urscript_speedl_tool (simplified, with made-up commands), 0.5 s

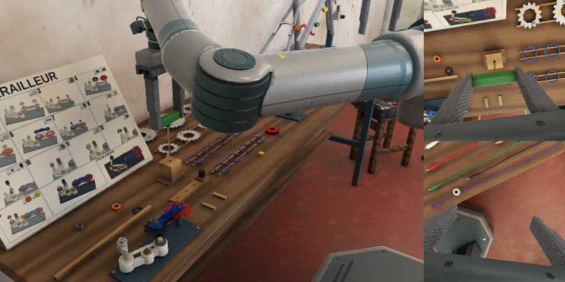R 606 314 1490, 0 100 0, 93 0 37, 128. L -102 379 841, 0 100 0, 56 0 83, 71. Base. Camera 1323, 0 46 89, 100 0 0

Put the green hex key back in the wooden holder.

right: speedl(in_tool([0.000, 0.000, 0.000, 0.00, 0.00, 0.00]), a=5)
right: rq_move(0)
left: speedl(in_tool([0.000, -0.001, 0.006, 0.00, 0.00, 0.00]), a=5)
left: rq_move(133)
set_base([0.000, 0.000, 0.000])
